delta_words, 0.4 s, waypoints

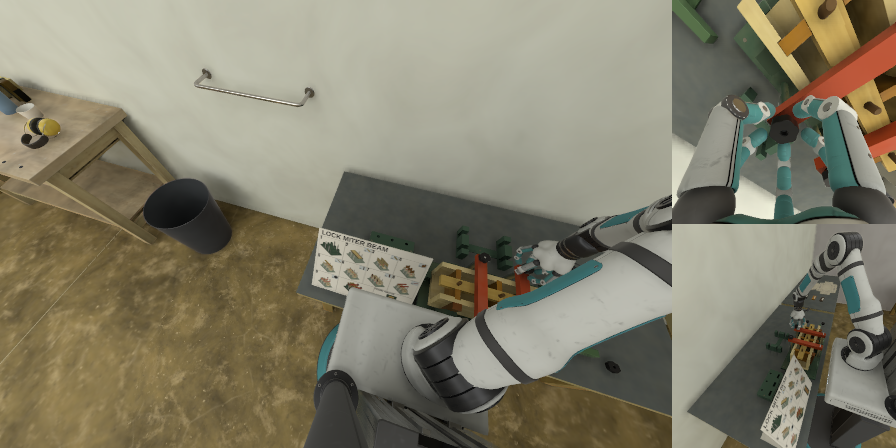R 649 740 258, 0 100 1, -94 0 34, 45, tips 0 -31 147, 29 -10 146, 18 24 147, -18 24 146, -29 -9 147. Base. Camera 950, 0 86 50, 100 0 0

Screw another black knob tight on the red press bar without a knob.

R right 0 ccw 36 close 27t500510499i490503499m494491499r506492499l511503498 B500500500
